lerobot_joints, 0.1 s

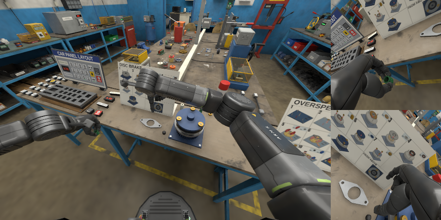R joints 81 4 -76 87 42 -101 84, 510 57 182, 0 -1 -100, 98 -20 0, 51, tips 15 1 125, 15 92 125, 6 43 74, -10 40 66, -22 39 59. L joints 112 87 -122 133 51 -60 62, 374 340 122, 1 -1 -100, -100 -7 -1, 12, tips 15 -34 124, 23 -61 125, 6 -61 125, -10 -43 56, -22 -42 51. Torso joints 382. Base. Head 0 45. Camera 72 4 576, 71 0 -71, 0 -100 0
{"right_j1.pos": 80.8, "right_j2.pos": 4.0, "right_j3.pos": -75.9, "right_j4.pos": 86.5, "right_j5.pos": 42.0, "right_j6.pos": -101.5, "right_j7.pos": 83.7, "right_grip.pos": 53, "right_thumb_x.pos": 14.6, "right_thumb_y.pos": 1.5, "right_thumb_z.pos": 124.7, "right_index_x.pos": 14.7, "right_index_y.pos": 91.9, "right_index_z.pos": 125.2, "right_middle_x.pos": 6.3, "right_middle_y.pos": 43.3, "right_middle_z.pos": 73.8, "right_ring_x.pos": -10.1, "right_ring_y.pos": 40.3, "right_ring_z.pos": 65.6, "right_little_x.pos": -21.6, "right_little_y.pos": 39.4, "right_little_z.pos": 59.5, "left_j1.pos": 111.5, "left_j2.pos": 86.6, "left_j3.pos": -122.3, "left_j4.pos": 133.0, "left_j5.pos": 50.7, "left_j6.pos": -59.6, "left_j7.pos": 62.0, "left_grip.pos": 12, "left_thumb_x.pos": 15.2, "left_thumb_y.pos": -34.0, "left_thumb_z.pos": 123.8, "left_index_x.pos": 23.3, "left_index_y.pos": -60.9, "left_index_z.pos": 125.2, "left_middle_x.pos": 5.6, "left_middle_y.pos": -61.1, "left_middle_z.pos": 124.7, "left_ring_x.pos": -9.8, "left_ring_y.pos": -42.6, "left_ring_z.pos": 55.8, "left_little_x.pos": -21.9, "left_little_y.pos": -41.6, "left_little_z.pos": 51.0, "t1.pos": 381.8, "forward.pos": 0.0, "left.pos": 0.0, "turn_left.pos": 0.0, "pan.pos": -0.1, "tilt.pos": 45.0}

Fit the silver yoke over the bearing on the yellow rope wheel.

{"right_j1.pos": 82.0, "right_j2.pos": -4.0, "right_j3.pos": -84.5, "right_j4.pos": 74.8, "right_j5.pos": 43.3, "right_j6.pos": -95.6, "right_j7.pos": 91.8, "right_grip.pos": 53, "right_thumb_x.pos": 14.6, "right_thumb_y.pos": 1.5, "right_thumb_z.pos": 124.7, "right_index_x.pos": 14.8, "right_index_y.pos": 91.8, "right_index_z.pos": 125.3, "right_middle_x.pos": 6.3, "right_middle_y.pos": 43.7, "right_middle_z.pos": 73.3, "right_ring_x.pos": -10.3, "right_ring_y.pos": 40.0, "right_ring_z.pos": 65.4, "right_little_x.pos": -21.4, "right_little_y.pos": 39.0, "right_little_z.pos": 59.5, "left_j1.pos": 111.0, "left_j2.pos": 88.6, "left_j3.pos": -122.8, "left_j4.pos": 133.2, "left_j5.pos": 49.8, "left_j6.pos": -58.7, "left_j7.pos": 59.9, "left_grip.pos": 0, "left_thumb_x.pos": 15.5, "left_thumb_y.pos": -46.1, "left_thumb_z.pos": 119.9, "left_index_x.pos": 22.3, "left_index_y.pos": -54.4, "left_index_z.pos": 123.2, "left_middle_x.pos": 5.6, "left_middle_y.pos": -54.5, "left_middle_z.pos": 121.9, "left_ring_x.pos": -10.7, "left_ring_y.pos": -42.2, "left_ring_z.pos": 55.9, "left_little_x.pos": -21.5, "left_little_y.pos": -41.5, "left_little_z.pos": 51.4, "t1.pos": 381.1, "forward.pos": -0.1, "left.pos": 0.0, "turn_left.pos": 0.0, "pan.pos": -0.1, "tilt.pos": 45.0}
